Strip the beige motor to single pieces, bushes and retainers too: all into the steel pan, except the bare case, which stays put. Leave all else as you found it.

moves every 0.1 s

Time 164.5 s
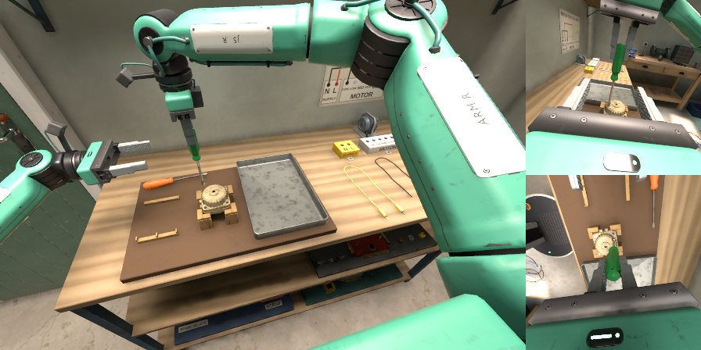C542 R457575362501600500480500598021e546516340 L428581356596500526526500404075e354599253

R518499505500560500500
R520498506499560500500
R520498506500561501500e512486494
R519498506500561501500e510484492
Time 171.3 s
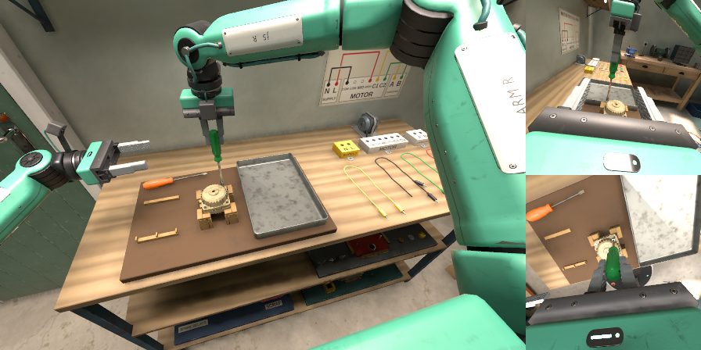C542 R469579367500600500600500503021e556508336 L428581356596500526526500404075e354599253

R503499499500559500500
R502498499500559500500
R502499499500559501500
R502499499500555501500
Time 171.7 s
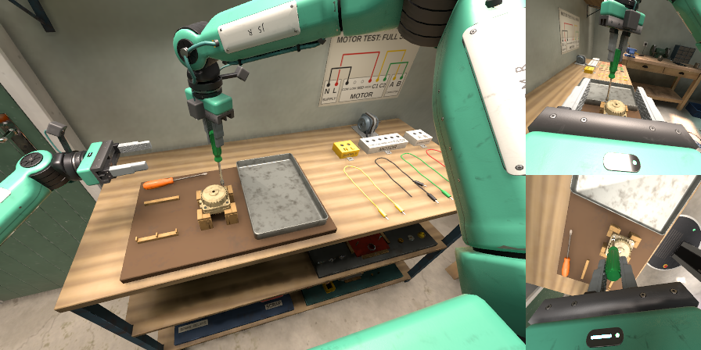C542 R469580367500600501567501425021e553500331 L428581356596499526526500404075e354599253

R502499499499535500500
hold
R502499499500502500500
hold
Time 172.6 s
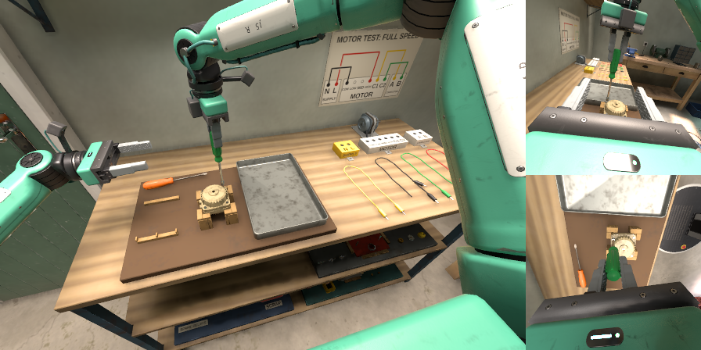C542 R469580366500600500539500408021e550497328 L428581356596500526526500404075e353599253

R501508499500507500500
R501502499500466500500
R501501500500445500500
R501500500500441500500
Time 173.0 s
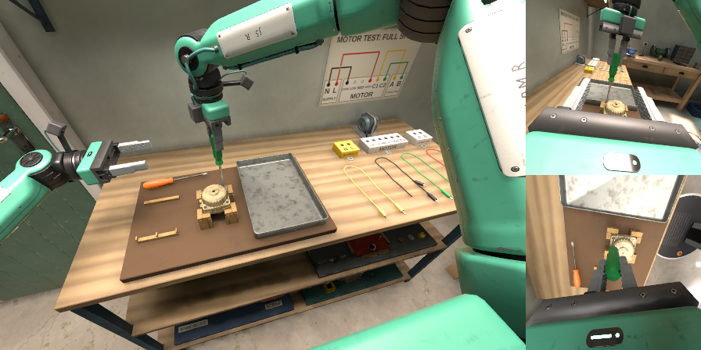C542 R469582367500600500564500423021e551500331 L428581356596500526526500404075e354599253

R501500500500442500500e508519514
R500499499500442500500
R500499499500442500500
R500499499500442500500
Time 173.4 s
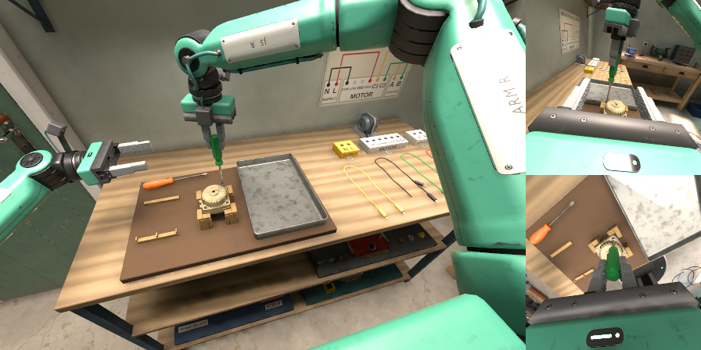C542 R469583367501600500600499498021e555508336 L428581356596500526526500404075e354599253

R501499499500442501500e505518510
R501499499500441501500
R500499499500441501500
R500499499500442500500e501516508
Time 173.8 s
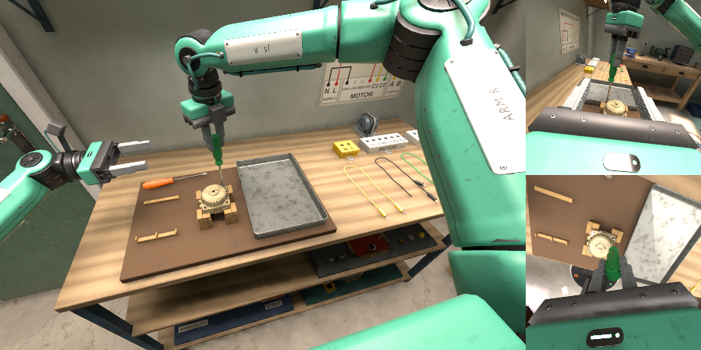C542 R469583367501600500566500575021e557514340 L428581356596500526526500404075e353599253

R500499499500442500500
R500499498500442501500
R501499498500442501500e502514506
R501499498500441501500
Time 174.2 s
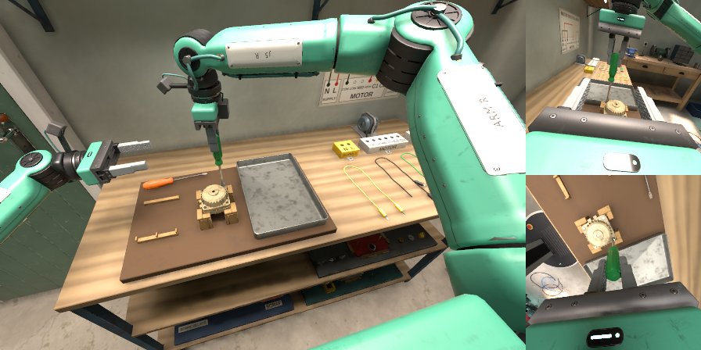C542 R469583367501600500487500599021e558520342 L428581356596500526526500404075e353599253

R501499498500441500500
R501499499500442500500
R502499499499442500500e501512504
R502499499500442501500
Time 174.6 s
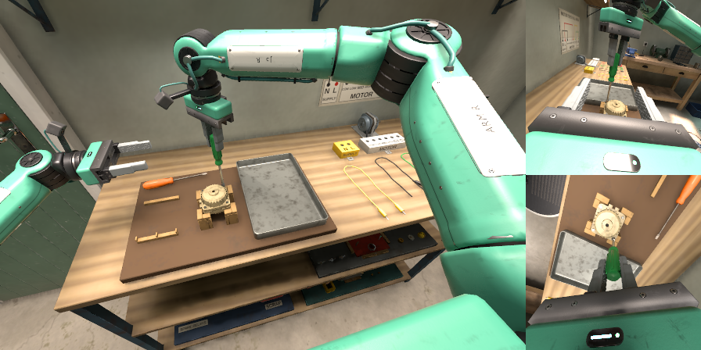C542 R469582366501600500416501554021e559525344 L428581356596500526526500404075e353599253

R502499498500441501500
R501499499500441500500e499512504
R501499499500442500500
R501499499500442500500
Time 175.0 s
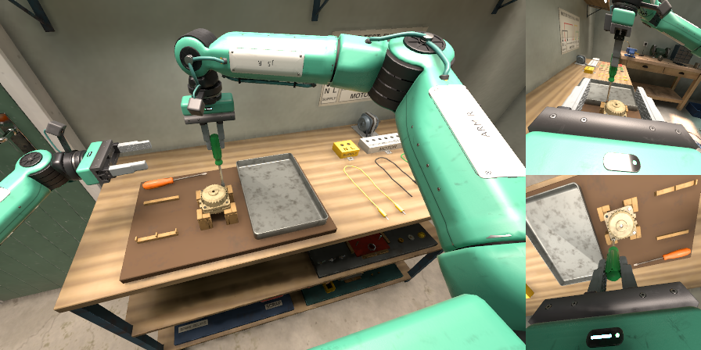C542 R469582366501600500404501471021e559529345 L428581356596500526526500404075e353599253

R502499499500442501500e500509503
R502498500500449501500
R501492499500488501500
R500487498500531501500
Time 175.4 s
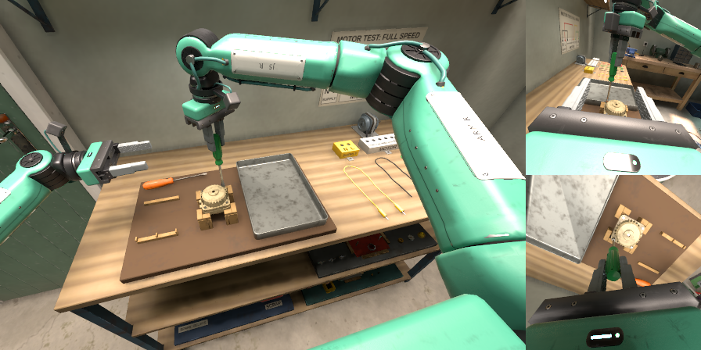C542 R469582367500600500436500423021e560532346 L428581356596500526526500404075e353599253

R500489498500553500500
R501496499500557500500e497488496
R501499499500557500500
R501499499500556501500
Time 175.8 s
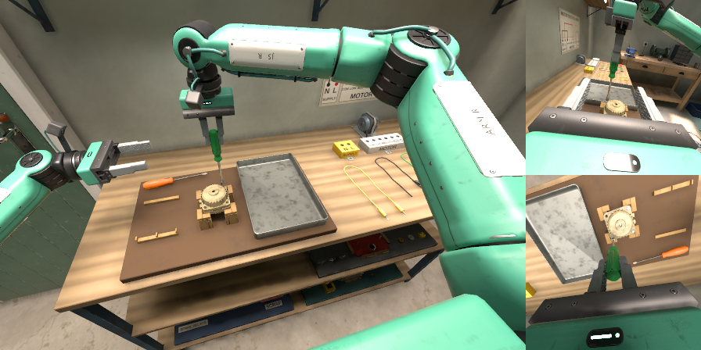C542 R469579366501600500400501493021e559526344 L428581356596500526526500404075e353599253

R500498499500556501500
R501499500500557500500e498490496
R501499500499557500500
R501499500500557501500
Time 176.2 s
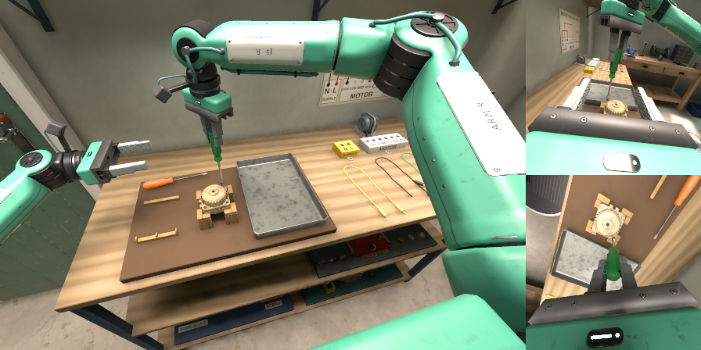C542 R469579366501600500428501569021e558522343 L428581356596500526526500404075e353599253

R501499500500556501500
R501498499500556500500e496488495
R501499500500557500500
R501498500500557500500
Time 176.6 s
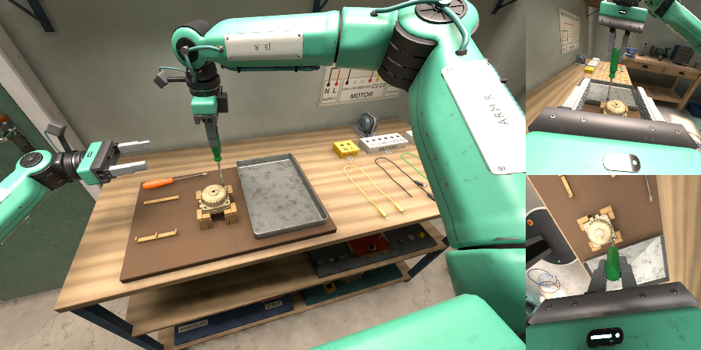C542 R469579367501600500503500600021e557517341 L428581356596500526526500404075e353599253

R502499499500556501500e497488494
R503499500500556501500
R502499499500557501500
R502498499500557500500
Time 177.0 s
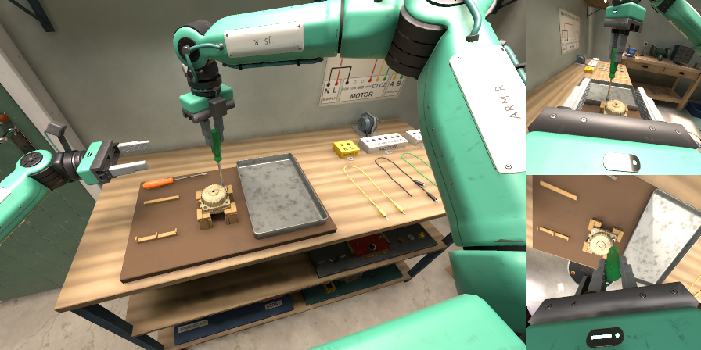C542 R469579367499600500576501565021e557511338 L428581356596500526526500404075e353599253

R502499499500556500500e492485491
R502499500500553500500
R502498499500534500500
hold
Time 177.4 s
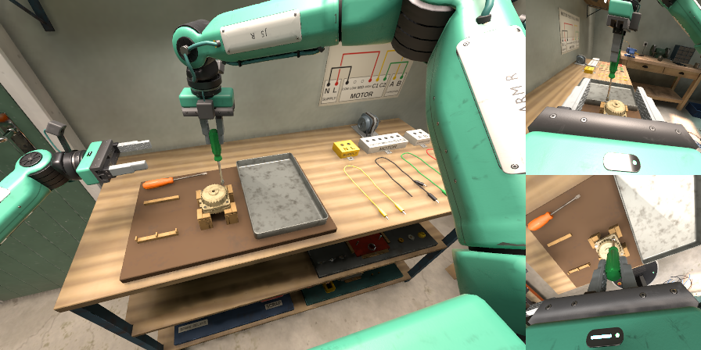C542 R469579367500600500600500500021e555505335 L428581356596499526526500404075e354598253

hold
hold
hold
R502506499500525501500
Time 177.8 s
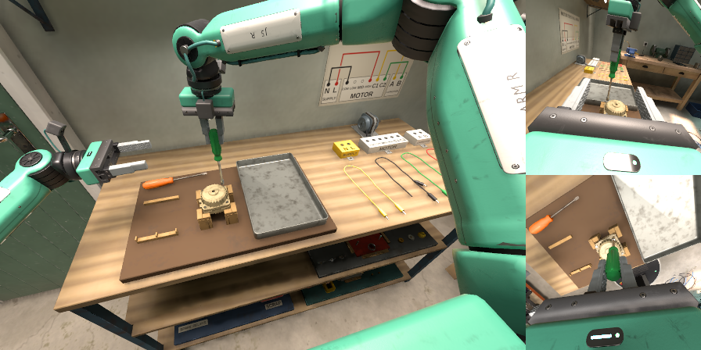C542 R469579367500600500600500495021e555505334 L428581356596500526526500404075e353598253

R503512499500542501500
R502509499500512500500
R501503500500468500500e501511507
R501501500500447500500
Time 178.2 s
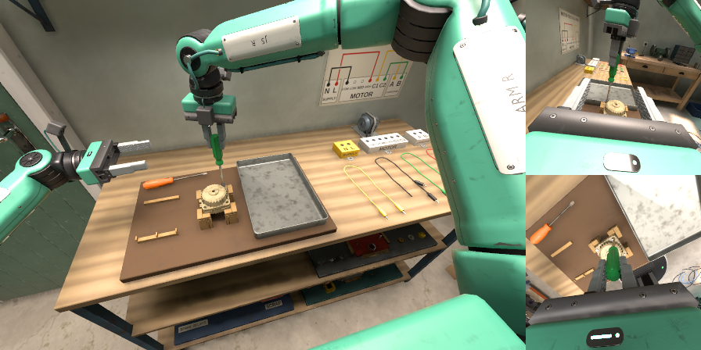C542 R469583367500600500600500498021e555506335 L428581356596500526526500404075e354599253

R501499499500443500500
R501498499500443500500
R500499499500443500500
R500499499500443500500e501515508
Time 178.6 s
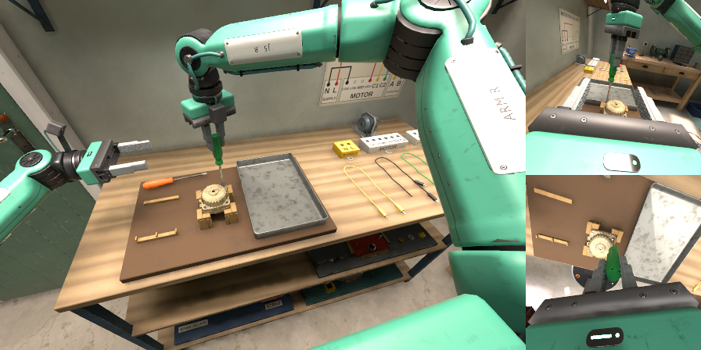C542 R469583367500600500568500573021e557513339 L428581356596500526526500404075e353599253

R501499498500443500500
R501498498500443500500
R501499498500444500500
R501499499500444500500e502513505
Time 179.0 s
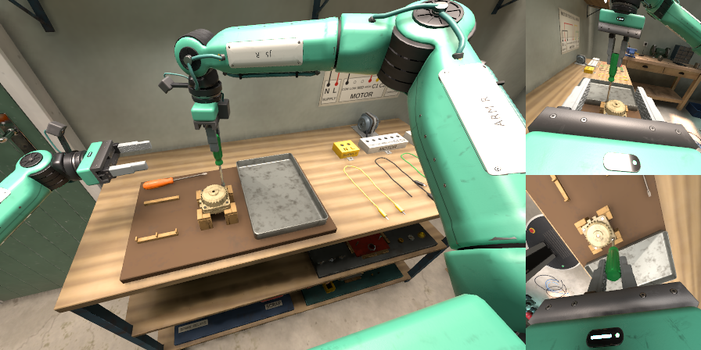C542 R469583367501600500491500600021e558519342 L428581356596500526526500404075e353599253

R501500498500443500500
R501499498500443500500
R502499498500443500500e501513505
R502499499500443500500
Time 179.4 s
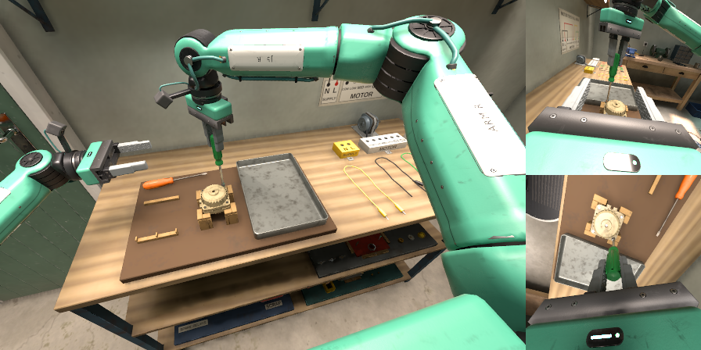C542 R469583366501600500420500560021e559524343 L428581356596500526526500404075e354599253

R502499499500443500500
R502499499500443500500e500512504
R502499499500443500500
R502498499500443500500
